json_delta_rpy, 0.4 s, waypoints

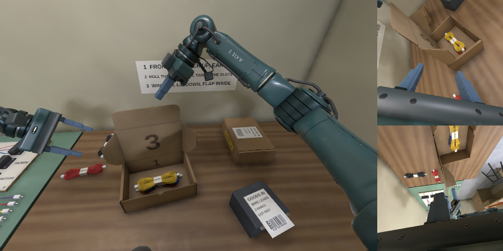R 563 -50 321, 0 64 -77, -100 1 1, 0. L 534 193 214, 2 -80 -61, -57 49 -66, 67. Base. Camera 114 -22 536, 77 -20 -60, -25 -97 0

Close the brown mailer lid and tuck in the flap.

{"right": {"rotation": {"roll": -0.1, "pitch": -0.1, "yaw": -0.2}}, "left": {"position": {"x": 28.8, "y": -22.8, "z": -25.3}, "rotation": {"roll": -6.5, "pitch": 13.4, "yaw": 7.1}}, "base": {"forward": 0.1, "left": 0.2, "turn_left": 0.0}}
